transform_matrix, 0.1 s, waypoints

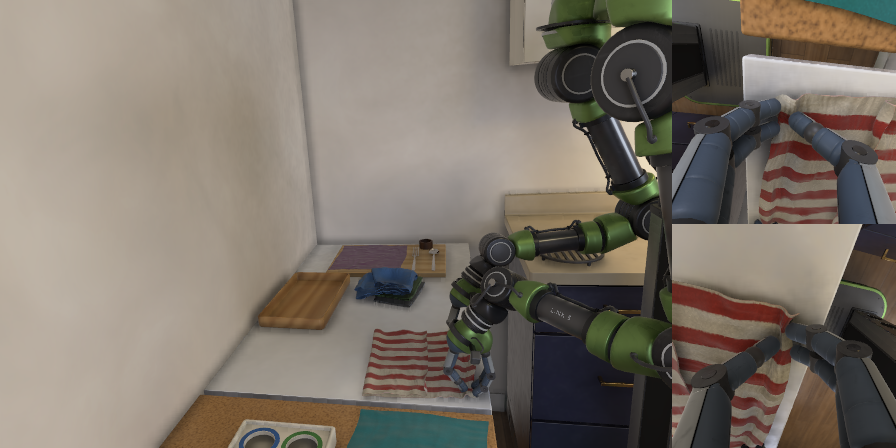R 300 -177 17, 1 0 -100, -96 -29 -1, 7, tips 0 -12 145, 12 10 147, -12 13 146. L 308 33 17, 0 0 -100, 100 0 0, 7, tips 0 13 145, 12 -11 147, -12 -10 147. Base. Camera 355 928 644, 22 -94 -27, -97 -21 -9
right matrix: 0.293 -0.956 0.005 0.300 -0.956 -0.293 0.003 -0.177 -0.001 -0.006 -1.000 0.017; gripper: 0.007; thumb: 0.000 -0.012 0.145; index: 0.012 0.010 0.147; middle: -0.012 0.013 0.146
left matrix: -0.001 1.000 -0.002 0.308 1.000 0.001 0.000 0.033 0.000 -0.002 -1.000 0.017; gripper: 0.007; thumb: 0.000 0.013 0.145; index: 0.012 -0.011 0.147; middle: -0.012 -0.010 0.147
base: 0.000 0.000 0.000

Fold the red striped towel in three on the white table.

right matrix: 0.294 -0.956 0.001 0.303 -0.956 -0.294 0.003 -0.177 -0.002 -0.002 -1.000 0.015; gripper: 0.000; thumb: 0.000 -0.010 0.146; index: 0.012 0.005 0.147; middle: -0.012 0.008 0.146
left matrix: 0.000 1.000 -0.005 0.312 1.000 0.000 0.001 0.034 0.001 -0.005 -1.000 0.015; gripper: 0.000; thumb: 0.000 0.009 0.146; index: 0.012 -0.005 0.147; middle: -0.012 -0.004 0.147
